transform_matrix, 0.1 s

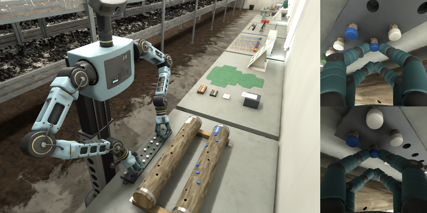R 310 -151 45, 35 35 -87, -71 71 0, 10, tips 19 -12 130, 19 14 130, -19 6 130, -19 -6 130. L 309 135 45, 35 -35 -87, 71 71 0, 10, tips 19 14 130, 19 -12 131, -19 -4 131, -19 7 131. Base. Camera 720 -733 898, -38 74 -55, 88 47 3
right matrix: -0.614 -0.705 0.355 0.310 -0.610 0.709 0.354 -0.151 -0.501 0.001 -0.865 0.045; gripper: 0.010; thumb: 0.019 -0.012 0.130; index: 0.019 0.014 0.130; middle: -0.019 0.006 0.130; ring: -0.019 -0.006 0.130
left matrix: -0.613 0.708 0.351 0.309 0.614 0.706 -0.353 0.135 -0.498 0.000 -0.867 0.045; gripper: 0.010; thumb: 0.019 0.014 0.130; index: 0.019 -0.012 0.131; middle: -0.019 -0.004 0.131; ring: -0.019 0.007 0.131
base: 0.000 0.000 0.000

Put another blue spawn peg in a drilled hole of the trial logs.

right matrix: -0.614 -0.705 0.355 0.310 -0.610 0.709 0.354 -0.151 -0.501 0.001 -0.865 0.063; gripper: 0.000; thumb: 0.019 -0.004 0.128; index: 0.019 0.002 0.126; middle: -0.019 -0.005 0.125; ring: -0.019 0.005 0.125
left matrix: -0.612 0.708 0.352 0.309 0.614 0.706 -0.352 0.135 -0.498 0.000 -0.867 0.063; gripper: 0.000; thumb: 0.019 0.007 0.128; index: 0.019 0.001 0.125; middle: -0.019 0.008 0.125; ring: -0.019 -0.005 0.125
